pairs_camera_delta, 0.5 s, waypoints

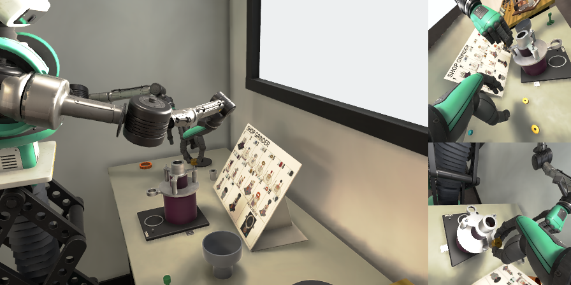R -68 57 1106, 3 94 35, -89 -14 44, 18, tips 15 29 124, 23 61 125, 6 62 125, -10 42 56, -22 42 51. L -143 2 1294, 2 94 34, -79 -19 59, 47, tips 15 -15 124, 24 -78 125, 6 -78 125, -10 -40 66, -21 -39 60. Base. Camera 651, -2 -94 -35

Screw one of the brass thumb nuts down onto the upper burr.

R: position x=-1 y=+11 z=+3 rotation rx=+0.5 ry=+0.0 rz=+0.2 grip=-15 thumb thumb_x=+0 thumb_y=+10 thumb_z=-2 index index_x=-1 index_y=-5 index_z=-2 middle middle_x=+0 middle_y=-4 middle_z=-1 ring ring_x=-1 ring_y=-1 ring_z=+1 little little_x=+1 little_y=-1 little_z=+0 | L: position x=+0 y=+0 z=+0 grip=+1 thumb thumb_x=+0 thumb_y=+0 thumb_z=+0 index index_x=+0 index_y=+0 index_z=+0 middle middle_x=+0 middle_y=+0 middle_z=+0 ring ring_x=+0 ring_y=+0 ring_z=+0 little little_x=+0 little_y=+0 little_z=+0 | base forward=+0 left=+0 turn_left=+0.0
